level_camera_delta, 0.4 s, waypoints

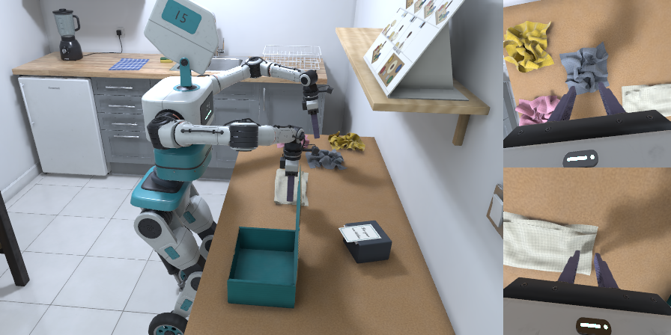R 154 837 1355, 0 100 0, -11 0 -99, 36. L 301 730 1727, 20 98 -2, -11 0 -99, 56. Base. Camera 1673, 0 47 88, 100 0 0

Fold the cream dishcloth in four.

R500520501500500500500
